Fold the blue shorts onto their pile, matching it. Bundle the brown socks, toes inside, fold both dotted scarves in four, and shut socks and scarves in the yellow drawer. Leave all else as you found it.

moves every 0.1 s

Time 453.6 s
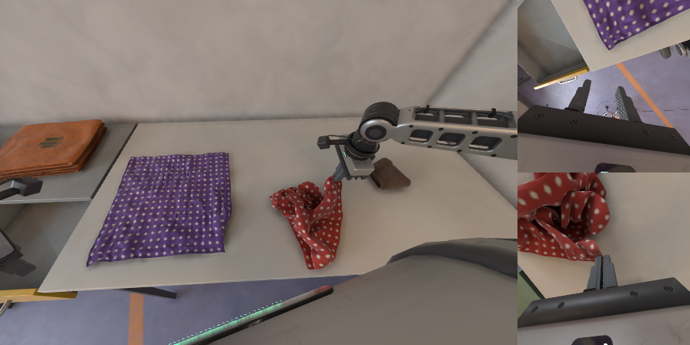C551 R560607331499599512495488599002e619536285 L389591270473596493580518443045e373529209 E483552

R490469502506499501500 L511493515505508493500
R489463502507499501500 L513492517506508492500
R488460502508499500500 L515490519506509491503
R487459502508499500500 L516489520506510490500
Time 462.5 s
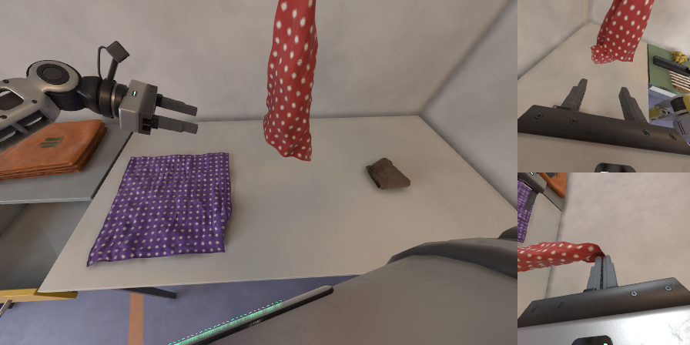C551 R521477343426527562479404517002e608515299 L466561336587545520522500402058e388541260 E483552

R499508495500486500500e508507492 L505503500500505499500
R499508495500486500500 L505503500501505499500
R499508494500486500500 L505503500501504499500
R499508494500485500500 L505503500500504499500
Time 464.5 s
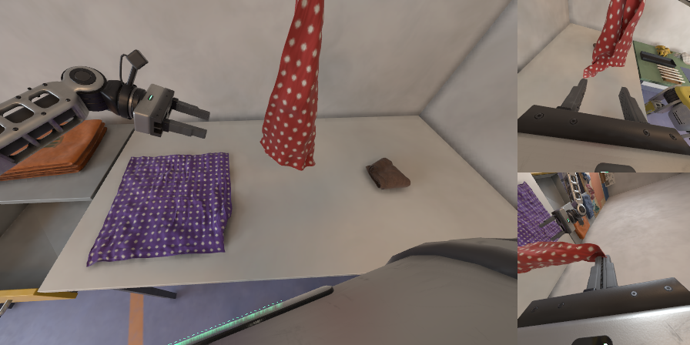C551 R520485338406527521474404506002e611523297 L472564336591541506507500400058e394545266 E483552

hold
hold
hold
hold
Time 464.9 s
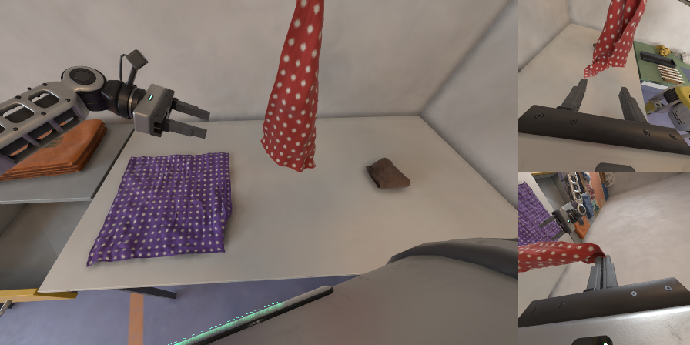C551 R520485338406527521474404506002e611523297 L472564336591541506507500400058e394545266 E483552

hold
hold
L504501500500502500497
L509502501500504500496
L515503501500506499500
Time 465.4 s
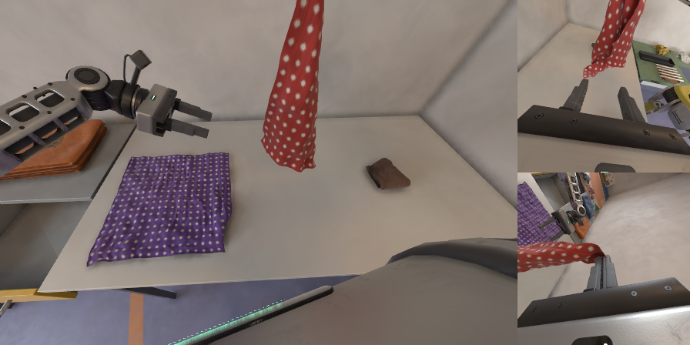C551 R520485338406527521474404506002e611523297 L473564336591541504504500400054e396545268 E483552

L519504501500508500500
L524505500500510500500
L526506500500511500496e525498521
L526507500500511500500
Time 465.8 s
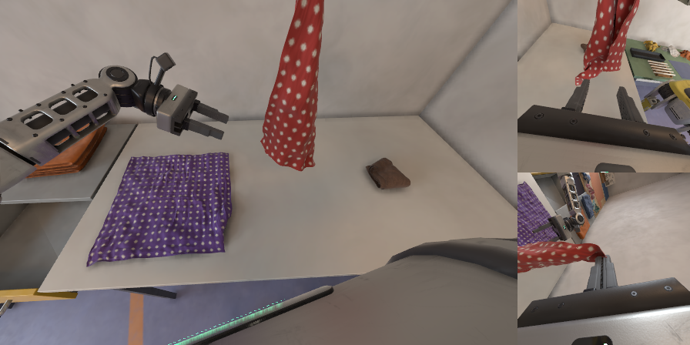C551 R520485338406527521474404506002e611523297 L483566337591541490489500401050e405546275 E483552

L526507500500511500500
L526509499500511500500
L526509498500510500500
L525510497
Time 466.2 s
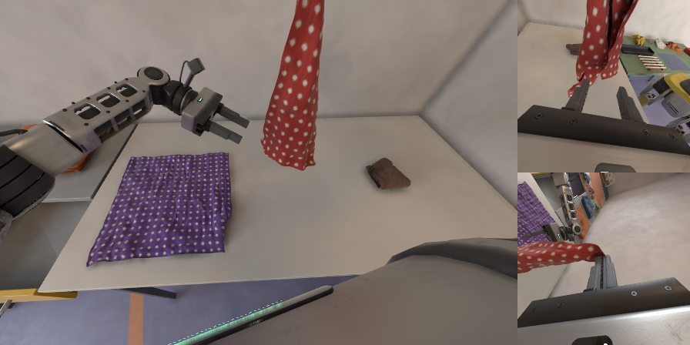C551 R520485338406527521474404506002e611523297 L493569336588541477475500403050e418546283 E483552

L525511495
L522511494
L519509494
L514507494e502501501
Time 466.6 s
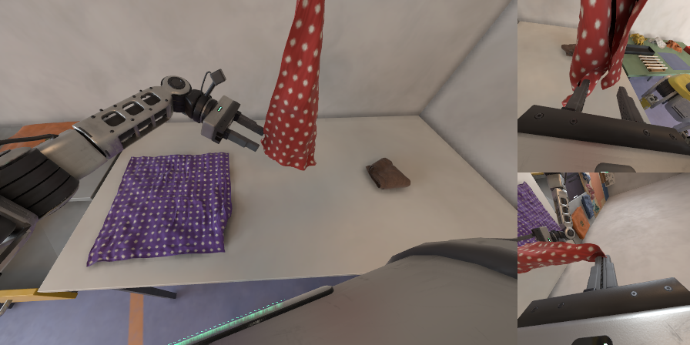C551 R520485338406527521474404506002e611523297 L504574334588541475472500404050e422550284 E483552

L509505496e501499501
L504502498e500500500
hold
L500500500
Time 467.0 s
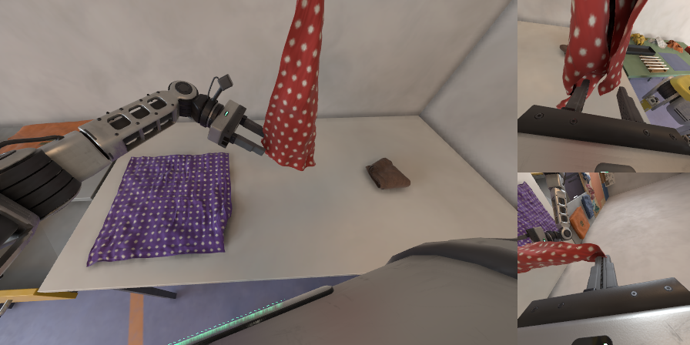C551 R520485338406527521474404506002e611523297 L507576333588541475473500404050e423550284 E483552

hold
hold
L500500500500501500460
L500500500500501500460
L500500500500500500462
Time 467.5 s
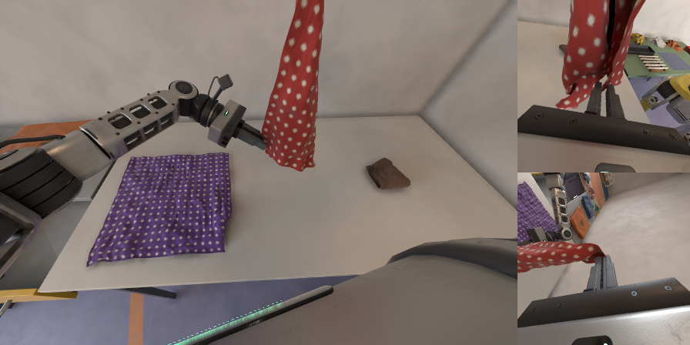C551 R520485338406527521474404506002e611523297 L507576333588541474472500404002e423549284 E483552

hold
hold
L500500500
hold
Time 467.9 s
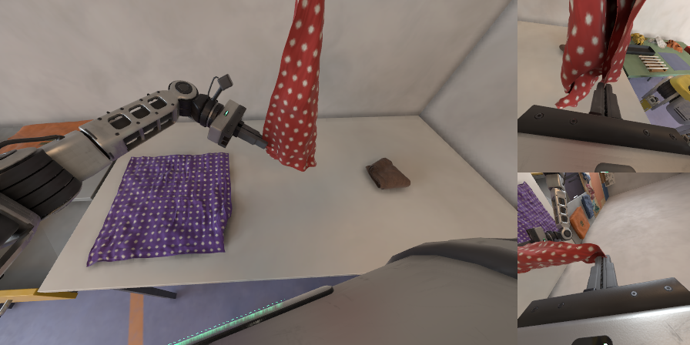C551 R520485338406527521474404506002e611523297 L506576333588541475472500404002e423549284 E483552

hold
hold
hold
hold
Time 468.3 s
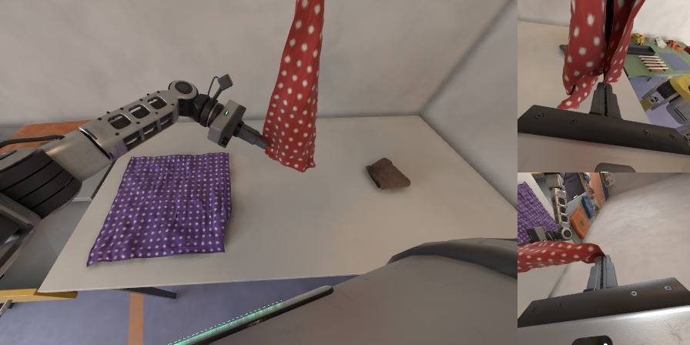C551 R520485338406527521474404506002e611523297 L506576333588541475472500404002e423549284 E483552

B500500498
B500500490
B500500478
R502500500 L501500500 B500500465
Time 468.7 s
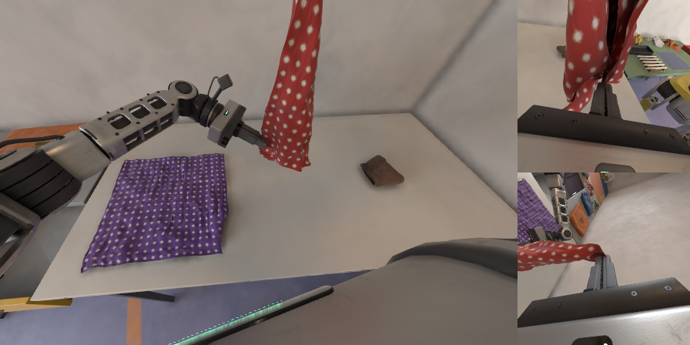C551 R520485338406527521474404506002e612523297 L507576333588541475472500404002e423549284 E483552

B500500453
B500500443
R501500499 L501500500 B500500435
B500500429
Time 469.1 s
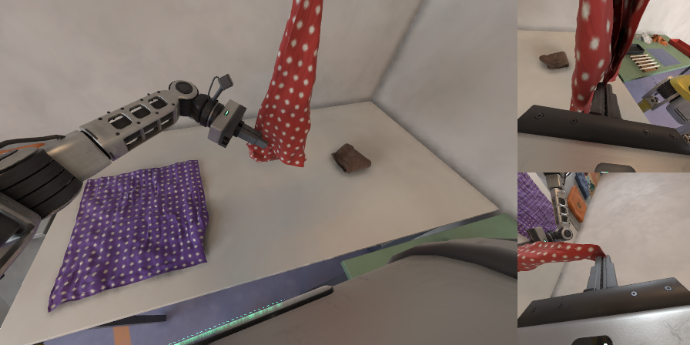C551 R520485338406527521474404506002e610523299 L507576333588541475472500404002e421549282 E483552

B500500425
B500500424
B500500425
B500500428
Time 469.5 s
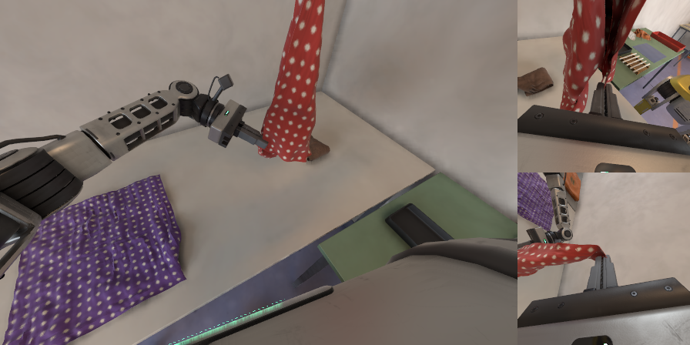C551 R520485338406527521474404506002e610523299 L507576333588541474472500404002e421549282 E483552

B500500434
B500500441
B500500451
B500500462
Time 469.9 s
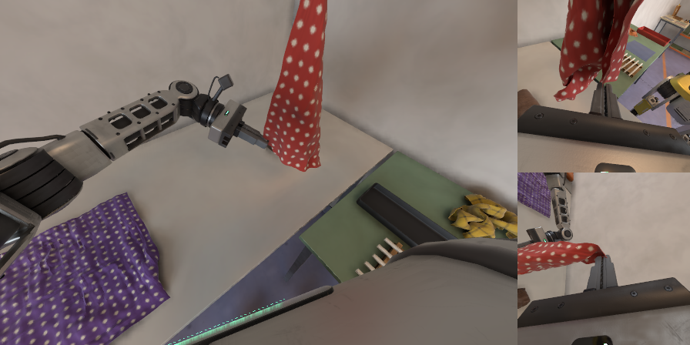C551 R520485338406526521474404506002e610523298 L507576333588541475472500404002e422549283 E483552

B500500475
B500500488
R498500501 L498500500
hold
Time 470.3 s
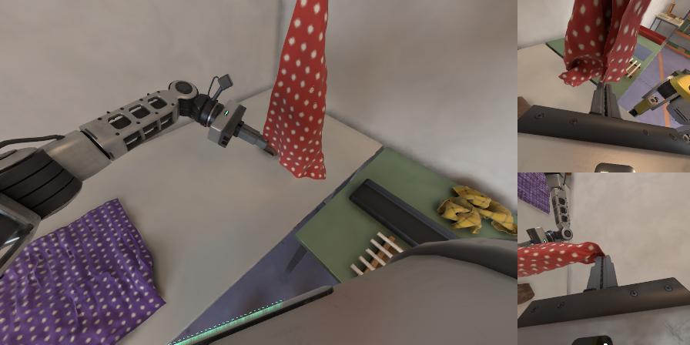C551 R520485338406527521474404506002e612523296 L506576333588541475472500404002e423549284 E483552

hold
hold
hold
hold
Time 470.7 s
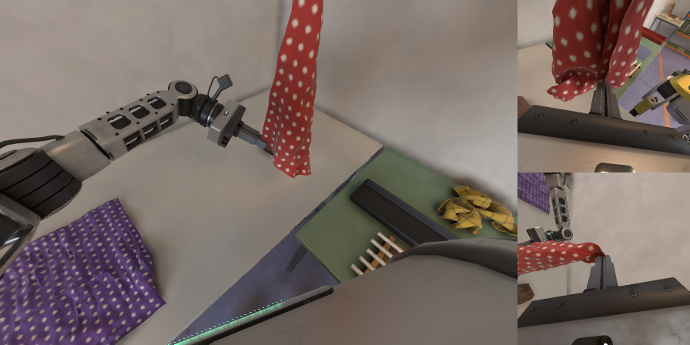C551 R520485338406527521474404506002e611523297 L506576333588541475472500404002e423549284 E483552

hold
hold
hold
hold
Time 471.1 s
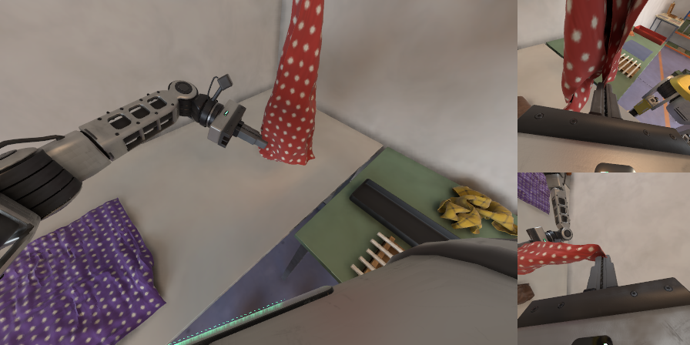C551 R520485338406527521474404506002e611523297 L506576333588541475472500404002e423549284 E483552

hold
hold
hold
hold
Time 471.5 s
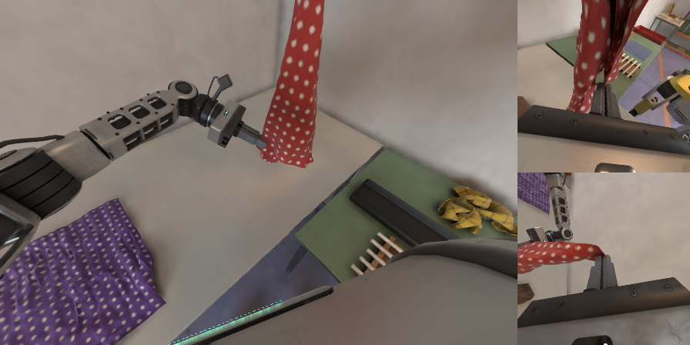C551 R520485338406527521474404506002e611523297 L506576333588541475472500404002e423549284 E483552

hold
hold
hold
hold
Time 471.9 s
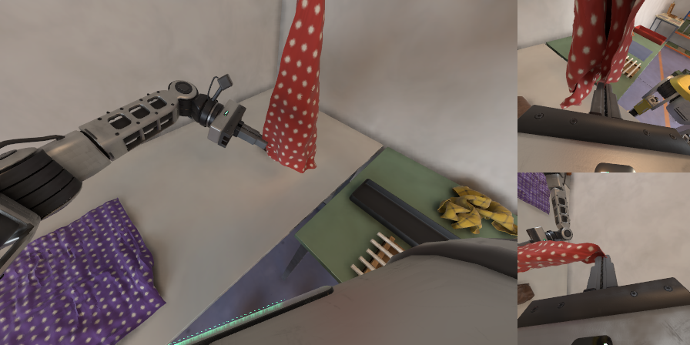C551 R520485338406527521474404506002e611523297 L506576333588541475472500404002e423549284 E483552

hold
hold
hold
hold
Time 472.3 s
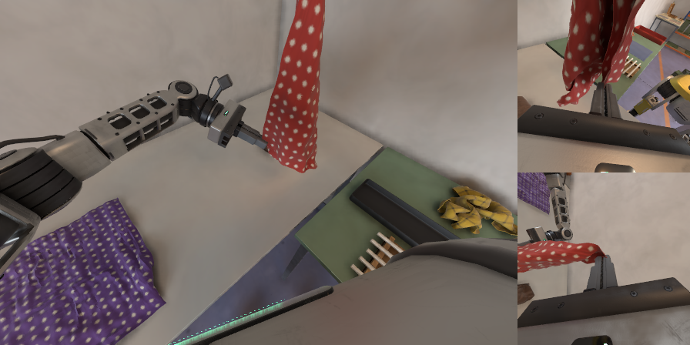C551 R520485338406527521474404506002e611523297 L506576333588541475472500404002e423549284 E483552

hold
hold
hold
hold
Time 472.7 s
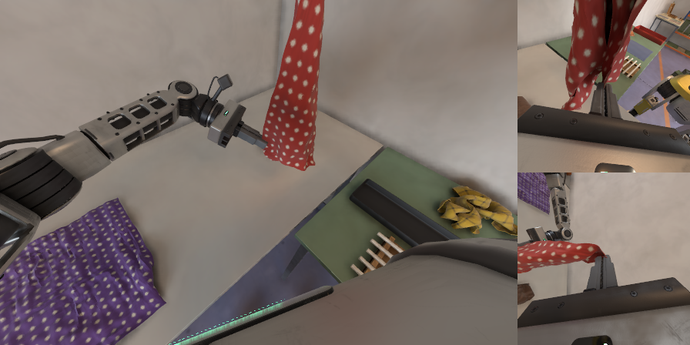C551 R520485338406527521474404506002e611523297 L506576333588541475472500404002e423549284 E483552

hold
hold
hold
hold
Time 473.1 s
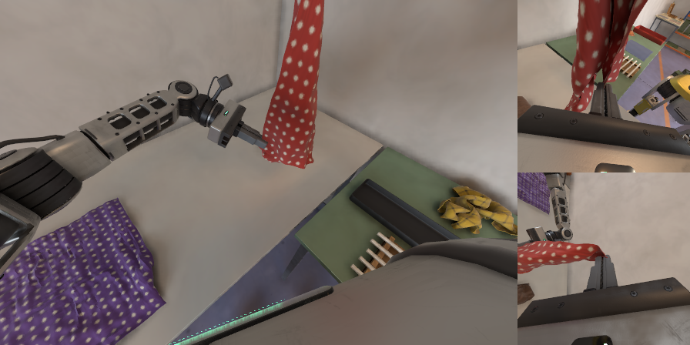C551 R520485338406527521474404506002e611523297 L506576333588541475472500404002e423549284 E483552

hold
hold
hold
hold
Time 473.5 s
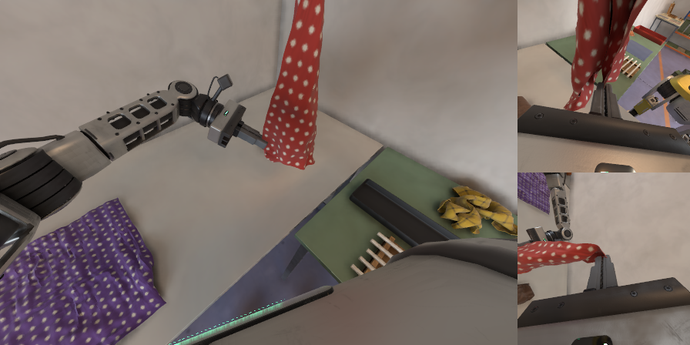C551 R520485338406527521474404506002e611523297 L506576333588541475472500404002e423549284 E483552

hold
R498500501 L496495499501498501500
R496500503500501499500 L491489498501495503500
R493500505499502498500 L484481497502491506500
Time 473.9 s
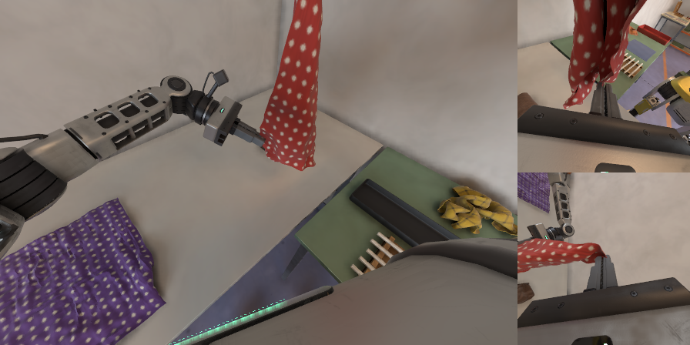C551 R519485338406527522474404506002e611523297 L505573332588543478476500403002e419548283 E483552

R491501506499502498500 L479476497502489507500
R490502508499502498500 L475472496503487508500
R490502509499503498500 L473470495503485509500e463467482
R489502509499503497500 L473469495503485510500
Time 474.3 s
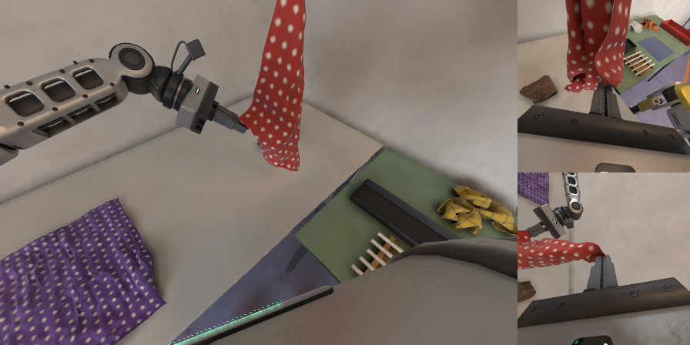C551 R515486342408531525470405509002e607522301 L493560331583556500498503400002e403537276 E483552

R488502509500503497500 L472470496503485510500
R488502510500503498500 L472472497503485509500
R489502510499503498500 L472473496503484509500
R489503510499503497500 L472474496503484510500e483465477
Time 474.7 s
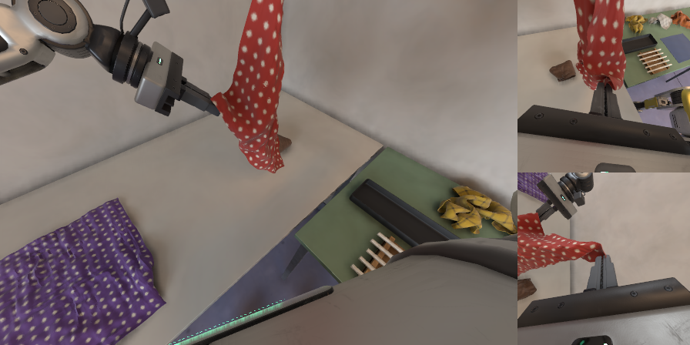C551 R510487346411535528467406511002e603520305 L481548329572566522521510403002e392523267 E483552

R488503510499503497500 L472475497503485510500e487466478
R488504510499503498500 L471477497503485510500
R488504510499503498500 L471479496503484510500
R488504510500503497500 L471480496503484510500
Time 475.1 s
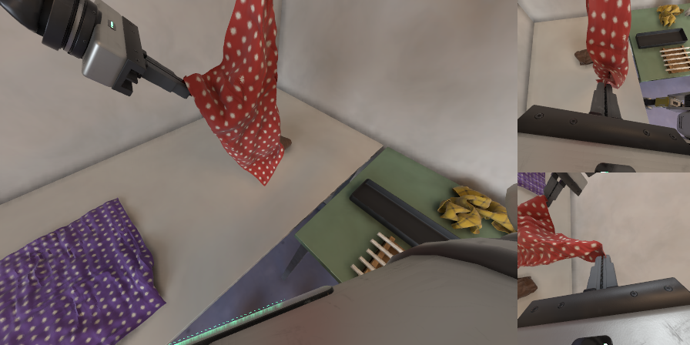C551 R504488351413538532464408514002e598518309 L468538327554574540540519411002e387510257 E483552

R488504510499503497500 L471481497503485509500
R488505511499503497500 L471483497503485509500
R488505511499502498500 L471485497503484510500e498481483
R488505511499502498500 L471487496503484510500e500481484
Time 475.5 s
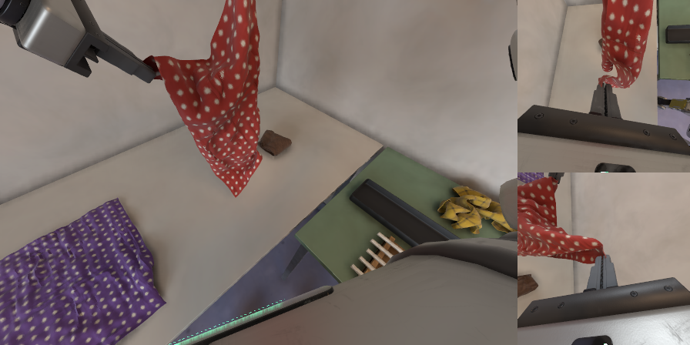C551 R499491356416542534461409516002e593516312 L456531326532578554557530423002e385502249 E483552

R488505511499503497500 L472488496503485510500
R488506511500504497500 L471490497503485510500
R487507511500504497500 L471492496503486509500
R488508512500506496500e489492504 L472493496502489508500
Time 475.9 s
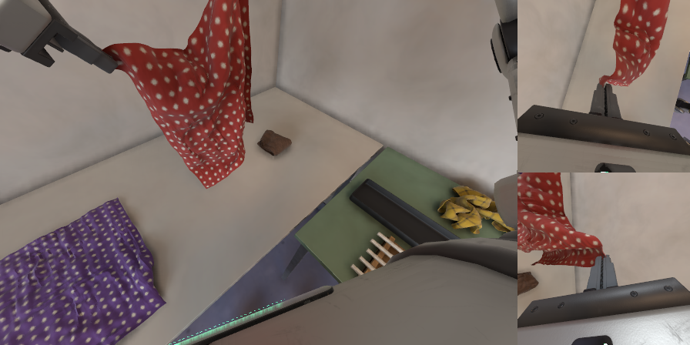C551 R494493360420547538458412519002e588514315 L443527324509578562566541438002e385497244 E483552

R488510512500507495500e490491503 L473494496501491508500
R488513512500507495500 L473494496501492508500
R488517513500508495500 L473494496502492508500
R488520513500508494500 L473495497502492507500
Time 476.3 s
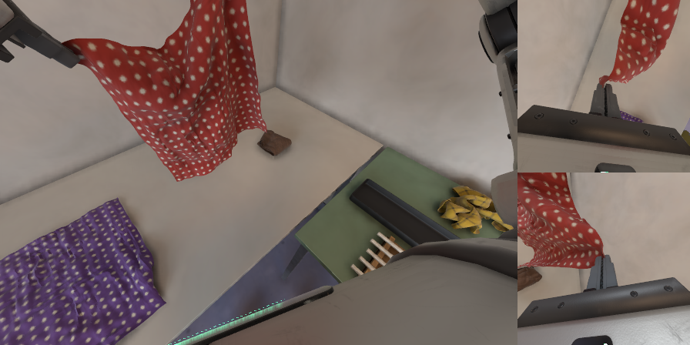C551 R488500366429552547453415524002e583512316 L431524322493577563568550447002e384496239 E483552

R487521513500507494500 L473495497502492507500e498497490
R487523513500507495500 L474495497502493508500
R488525513500507495500 L474495496501492508500
R488526514500508495500 L474496497501492508500
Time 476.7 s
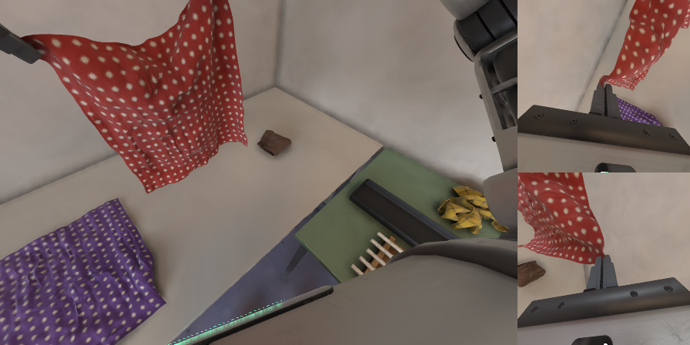C551 R484509371437557553450418529002e577512319 L421523321479574564568558455002e383495236 E483552

R488526514500508495500 L474497498502492507500
R489523512500506495500 L477498498502493507500
R491519509500505496500 L481498497501494506500
R493514507500504497500 L487499498501496504500
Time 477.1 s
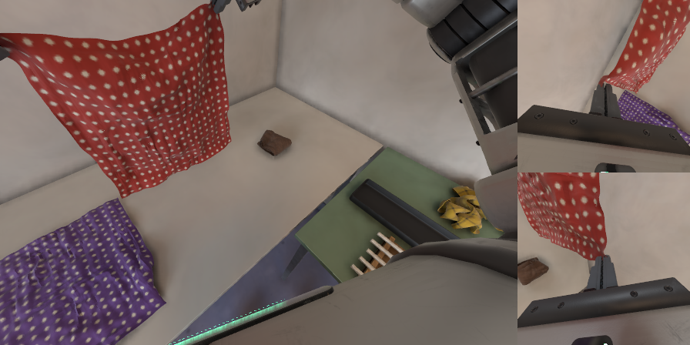C551 R478519377448562559447422534002e570513321 L411521320464570562566566463002e382496234 E483552

R495510505500503498500 L491499499501497503500
R498505502
L499500500
hold
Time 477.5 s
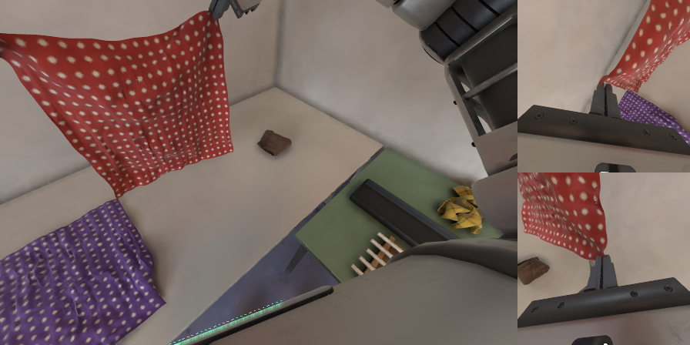C551 R478521378450562560447423535002e568513321 L409521320462569562565567465002e382496233 E483552

R500500500
hold
hold
hold
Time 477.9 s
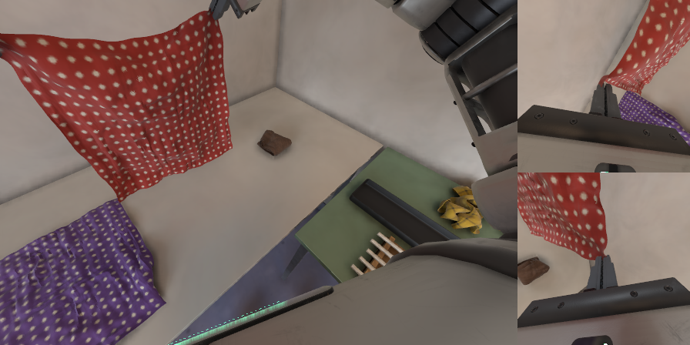C551 R478521378450562560447423535002e568513321 L409521320462569562565567465002e382496233 E483552

hold
hold
hold
hold
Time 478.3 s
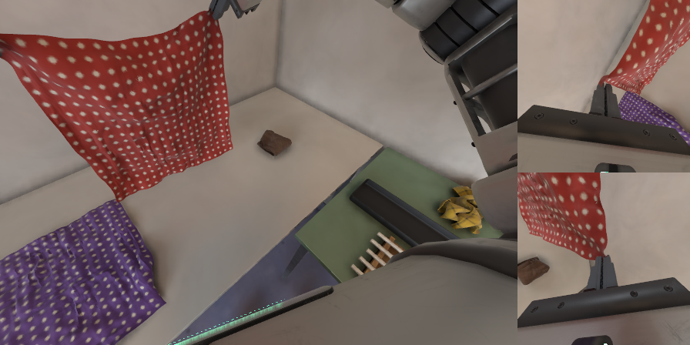C551 R478521378450562560447423535002e568513321 L409521320462569562565567465002e382496233 E483552

hold
hold
hold
hold
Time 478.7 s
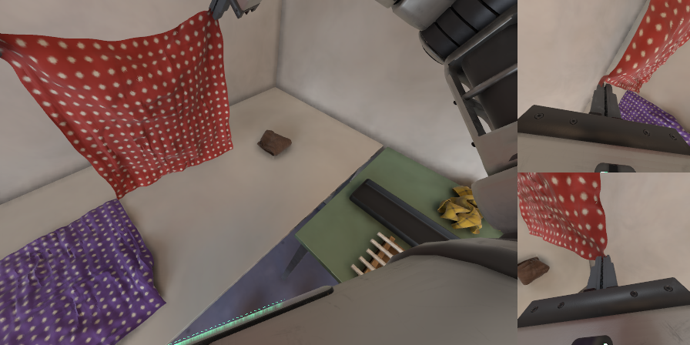C551 R477521378450562560447423535002e568513321 L409521320462569562565567465002e382496233 E483552

hold
hold
hold
hold
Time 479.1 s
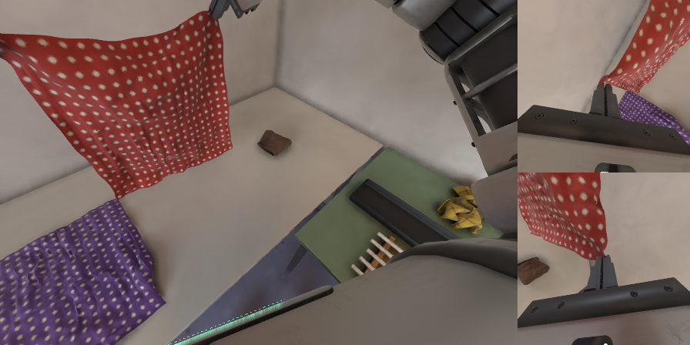C551 R477521378450562560447423535002e568513321 L409521320462569562565567465002e382496233 E483552

hold
hold
hold
hold
R502504502 L501504501
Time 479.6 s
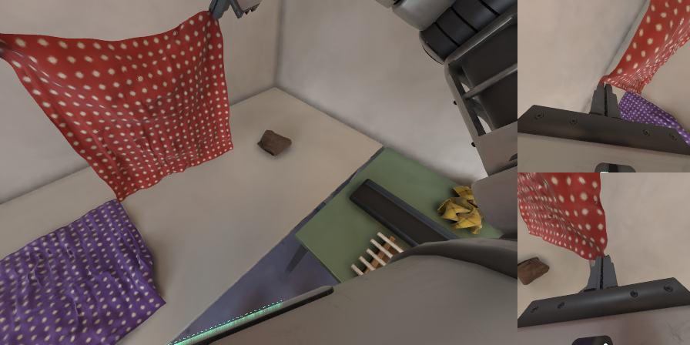C551 R478521378450562560447423535002e568513321 L409521320462569562565567465002e382496233 E483552

R504510503499500499500 L503509502499500499500
R508517505498500498500 L505516503498500498500e501500504
R510521507497500498500 L507521504497500498500e501500506
R511523507496500497500 L507524504497501498500e501503508
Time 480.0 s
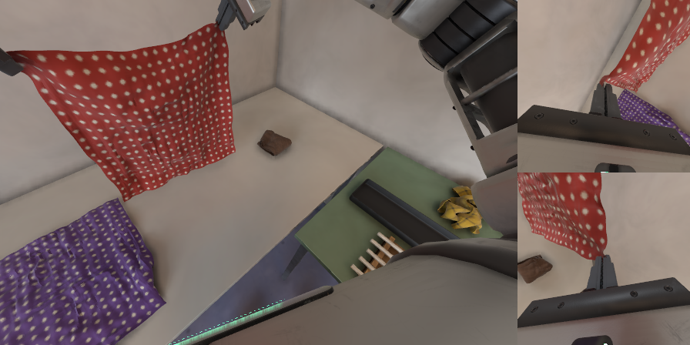C551 R480527379451564559446425537002e570516321 L410526321463571560566565464002e382497235 E483552

R511524506496500497500 L507525504497501497500
R508524504497500497500 L506523501497501497500
R506522500496500497500e502503500 L505521499496501497500
R507519495495500496500 L506519495496501496500
